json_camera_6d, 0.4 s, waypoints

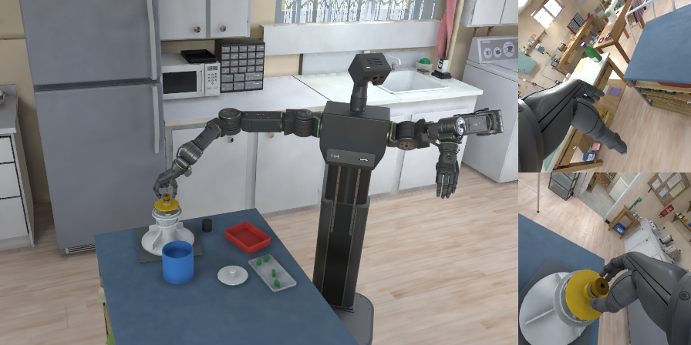R -357 88 1978, -4 89 45, -100 -2 -7, 40, tips 12 13 104, 20 65 105, 5 65 105, -9 34 55, -18 33 50. L 584 49 1666, -4 89 45, 23 -43 87, 81, tips 13 10 103, 18 -89 104, 3 -90 105, -11 -90 102, -24 -88 86. Base. Camera 1202, 4 -89 -45
{"right": {"position": [-0.357, 0.088, 1.978], "rotation": [0.051, 0.450, -0.892, -0.998, -0.017, -0.066], "gripper": 0.040, "thumb": [0.012, 0.013, 0.104], "index": [0.020, 0.065, 0.105], "middle": [0.005, 0.065, 0.105], "ring": [-0.009, 0.034, 0.055], "little": [-0.018, 0.033, 0.050]}, "left": {"position": [0.584, 0.049, 1.666], "rotation": [-0.973, -0.139, 0.182, 0.225, -0.431, 0.874], "gripper": 0.081, "thumb": [0.013, 0.010, 0.103], "index": [0.018, -0.089, 0.104], "middle": [0.003, -0.090, 0.105], "ring": [-0.011, -0.090, 0.102], "little": [-0.024, -0.088, 0.086]}, "base": [0.000, 0.000, 0.000]}

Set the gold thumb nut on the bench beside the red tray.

{"right": {"position": [-0.358, 0.089, 1.978], "rotation": [0.051, 0.450, -0.892, -0.998, -0.017, -0.066], "gripper": 0.028, "thumb": [0.013, 0.024, 0.103], "index": [0.019, 0.059, 0.105], "middle": [0.005, 0.059, 0.105], "ring": [-0.009, 0.034, 0.055], "little": [-0.018, 0.033, 0.050]}, "left": {"position": [0.584, 0.049, 1.665], "rotation": [-0.973, -0.139, 0.182, 0.225, -0.431, 0.874], "gripper": 0.081, "thumb": [0.013, 0.010, 0.103], "index": [0.018, -0.089, 0.104], "middle": [0.003, -0.090, 0.105], "ring": [-0.011, -0.090, 0.102], "little": [-0.024, -0.088, 0.086]}, "base": [0.000, 0.000, 0.000]}
